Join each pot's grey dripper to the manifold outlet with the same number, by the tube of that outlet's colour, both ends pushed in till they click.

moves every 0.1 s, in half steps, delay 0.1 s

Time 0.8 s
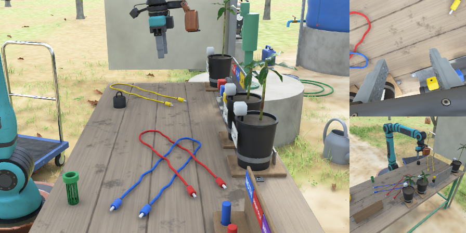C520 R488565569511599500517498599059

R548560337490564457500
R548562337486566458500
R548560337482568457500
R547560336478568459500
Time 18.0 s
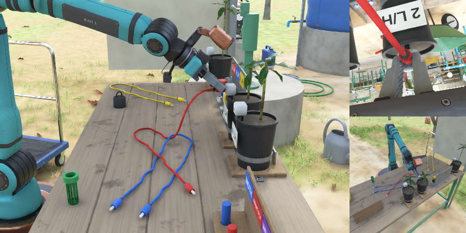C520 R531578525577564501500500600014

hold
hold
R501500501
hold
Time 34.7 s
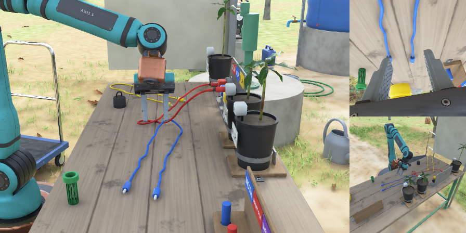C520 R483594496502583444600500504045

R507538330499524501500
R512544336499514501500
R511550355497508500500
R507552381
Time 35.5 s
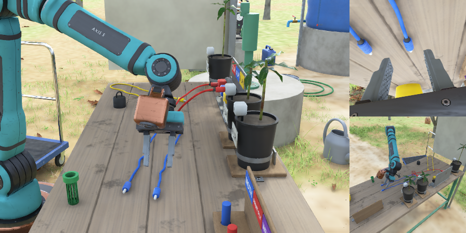C520 R485606457493582444599501489045

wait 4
R497498503
R498498506
hold
R499496504
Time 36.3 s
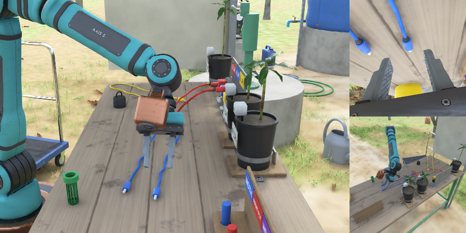C520 R485607457493582443599500489045

hold
hold
R498512493500500500487
R498526482
R495544469
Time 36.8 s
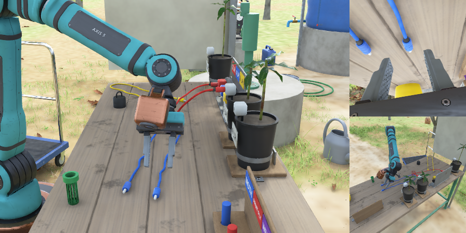C520 R485607457493582443599500489043

R496552462
R495554463
R495548466
R496532478
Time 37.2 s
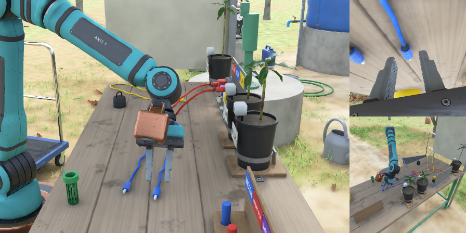C520 R485614452493582443599501489032

hold
hold
R497498500499500499468
hold
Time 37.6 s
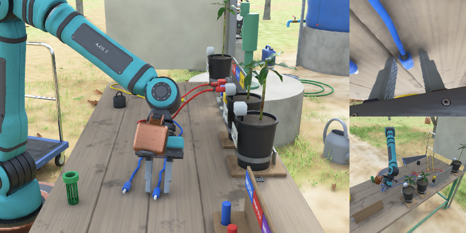C520 R484619449493582443599501489032

hold
hold
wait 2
R502474504500494497500
R506448505501488493500
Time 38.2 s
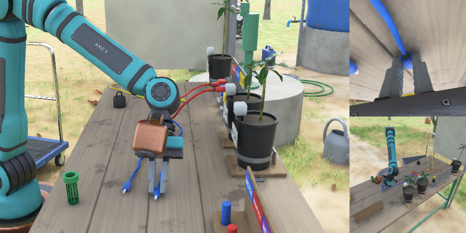C520 R484619449494582443599500489014

R515424513500472484500
R524416521500458476500
R528428525501452472500
R527444524501454474500
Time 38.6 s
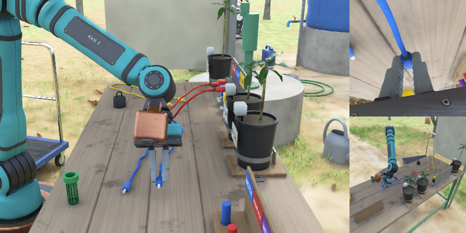C520 R486610450505582443600494500014

R519466517500468482500
hold
hold
hold
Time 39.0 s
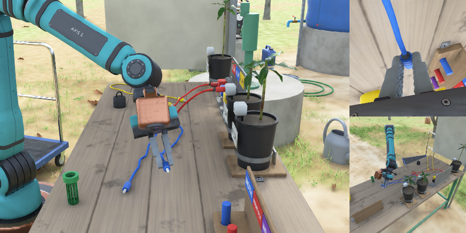C520 R490604453525581447597483520014

R499496501501500499500
hold
hold
hold
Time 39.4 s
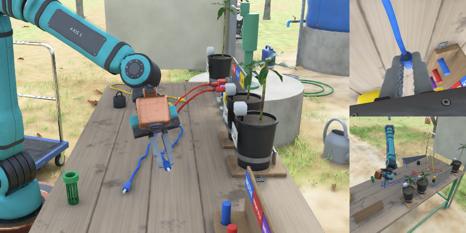C520 R490603453526581447596482521014

hold
hold
R505490510501488496500
R512482516502476489500
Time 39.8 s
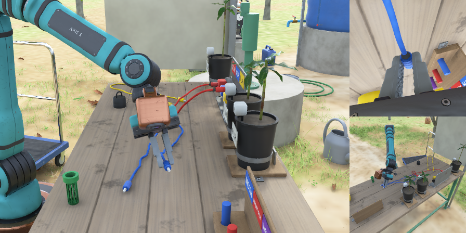C520 R490603453526581447596482521014

R520472526506462481500
R523466531507456477500
R528462535511452475500
R529462537511450475500
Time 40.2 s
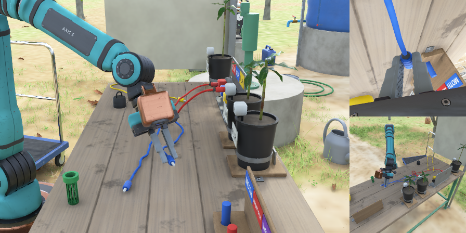C520 R493601456540580455590475535014

R528462535514450475500
R526462537516450476500
R526460537518450476500
R526460540518450476500
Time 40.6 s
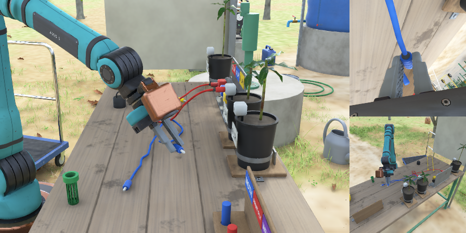C520 R497595461559576474574462555014

R525460541520450478500
R525458544521448479500
R524458543522448482500
R521458543525448484500
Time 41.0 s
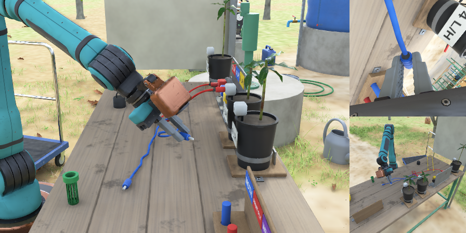C520 R502590467571570498553448567014

R519460541526448486500
R518462543526448489500
R517460544528448490500
R518460546528448493500
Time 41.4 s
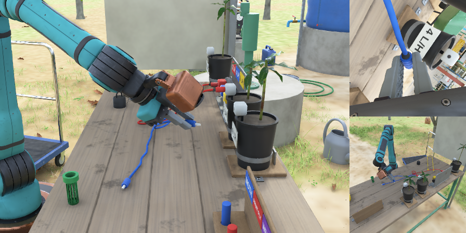C520 R505584474573563527529436571014

R527458548528450496500
R540458549527452497500
R558470541521462497500
R567484530515474498500
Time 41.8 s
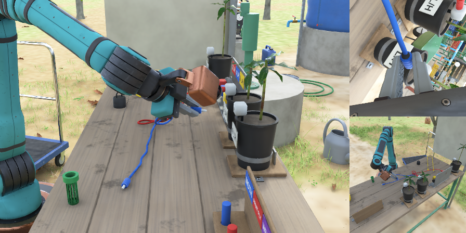C520 R509578480564555554508426566014

R553494518508486499500
hold
R512496505
hold
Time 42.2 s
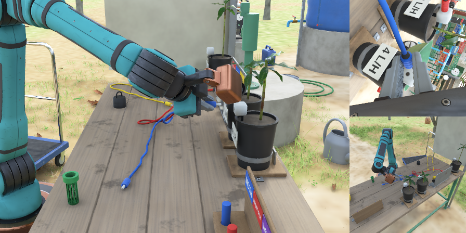C520 R518576484558551564501421562014

hold
R499498501
R499498501
R510506498500498500500
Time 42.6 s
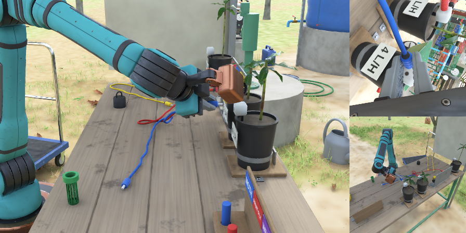C520 R519576484558551564501421562014

R522512493
R531516493
R534512495
R530504500
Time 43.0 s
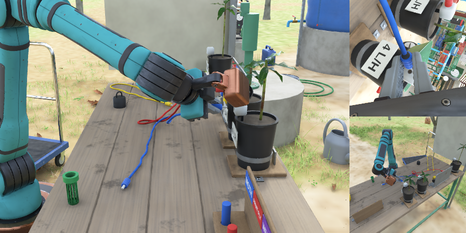C520 R522578483557551565500421562014

R526498501
R524496503
R523498501
R517498502
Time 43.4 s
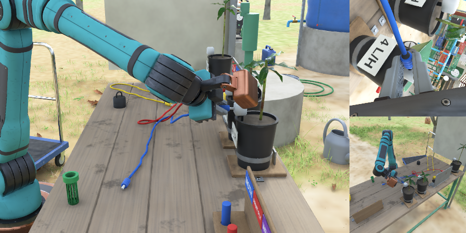C520 R527579483557551565500421562014

R511498502500500497500
hold
R506498502500502497500
hold
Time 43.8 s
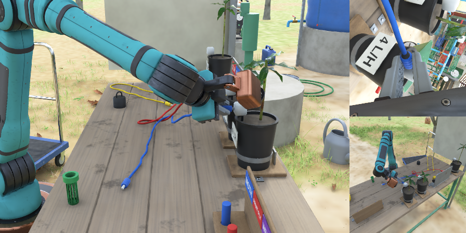C520 R528579483557551565500421562014

hold
R513498503500504497500
R523500504
R530500505500506494500
R534502506
R534502506501508493500
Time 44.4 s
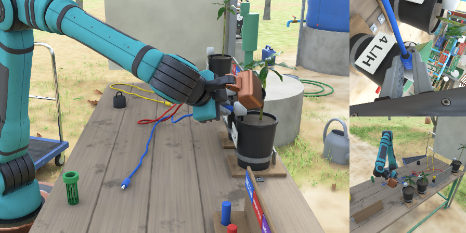C520 R529579483557551565500421562014

hold
R524502506500508494500
hold
R513500503500504497500
R503498503500502500500
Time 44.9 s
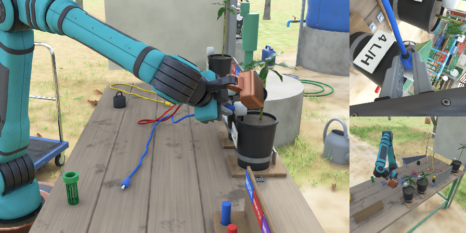C520 R529579483557550565499421561014

R497498503
R495498503500500500500
R495498503
hold
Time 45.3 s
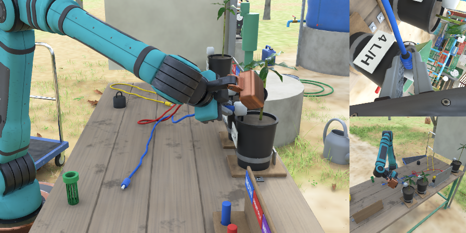C520 R529579483557550565500421561014

hold
hold
R497498503500500500522
R500498503
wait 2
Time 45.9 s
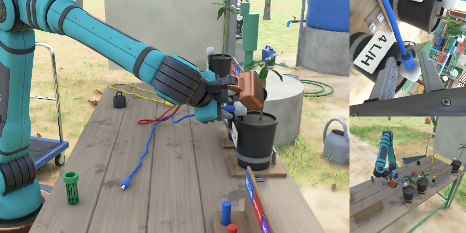C520 R529579483557550565499421561036

hold
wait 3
R477486487500500500509
R456474471497504500500
R432470459492516501500
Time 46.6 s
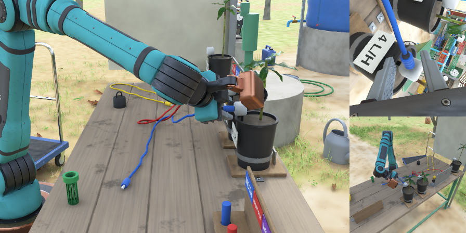C520 R529579482557550565500421561040

R425472458484528500500
R429484466479540503500
R436496473476546503500
R447504482475550507500
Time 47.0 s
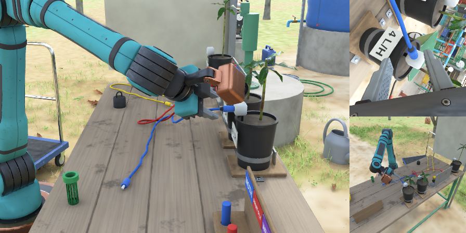C520 R519575476564554555507425565045

R452510484475552507500
R455514487474552509500
R457516488474552511500
R458518490475552513500
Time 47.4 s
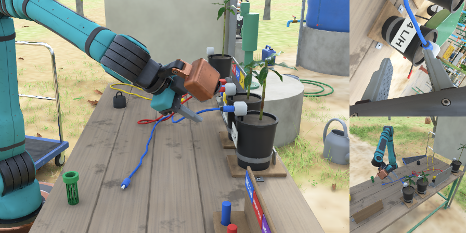C520 R511577473573562529528434570045

R458522490477552514500
R457524491478552515500
R457526491478552518500
R456526493480552520500
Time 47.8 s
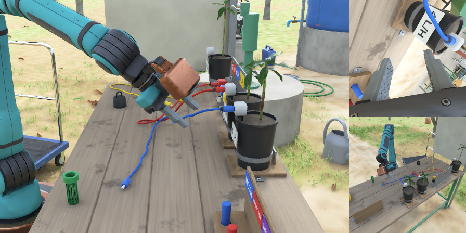C520 R505581471572569501552445566045

R457526494480552520500
R456524496481552521500
R456524496484552521500
R454524497486552522500
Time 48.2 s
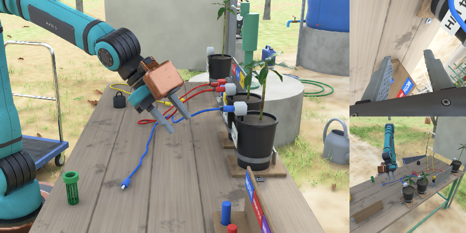C520 R498585469561575474574458553045

R453522499487552523500
R452520500489552525500
R448520502490552526500
R446520503493552526500
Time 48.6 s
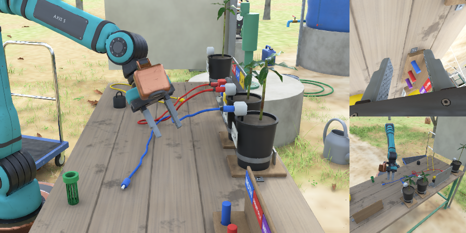C520 R491590469542579455590471533045

R445520505493552526500
R444520506496552526500
R438524509497552527500
R428534508500552527500
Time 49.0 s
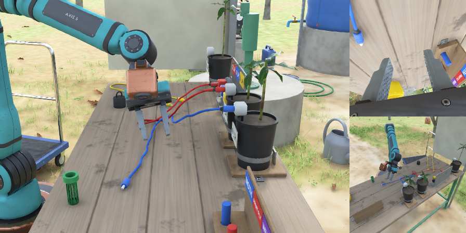C520 R483593470517581444599485507045

R420544509503548527500
R423556499504534520500
R436560491503522511500
R457548488
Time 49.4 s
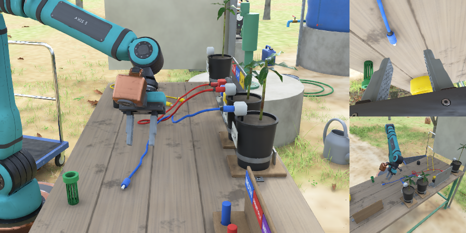C520 R472599471492582443598497482045

R475528492500504503500
R489510498
hold
hold
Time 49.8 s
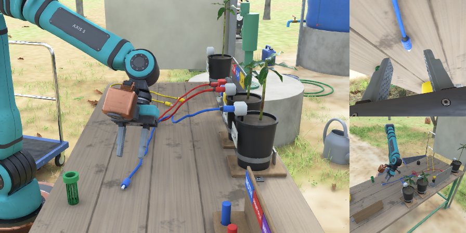C520 R467606469488582444598500478045

R497512492500500500487
R493528481
R490548469
R488558462
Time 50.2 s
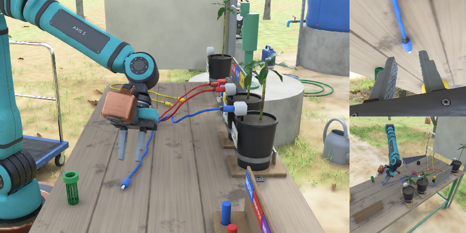C520 R467608467487582444598500478032

R488558462
R490550467
R493534478
R495518488
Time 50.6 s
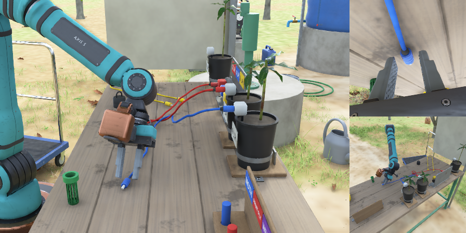C520 R465617461487582444598500478032

hold
R497498500500500500468
R499498501
hold
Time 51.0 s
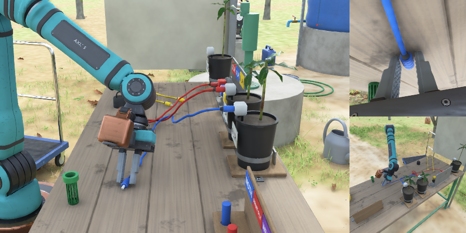C520 R465619460487582444598500478015

hold
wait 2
R501476508
R502454518
R508430542500496500500
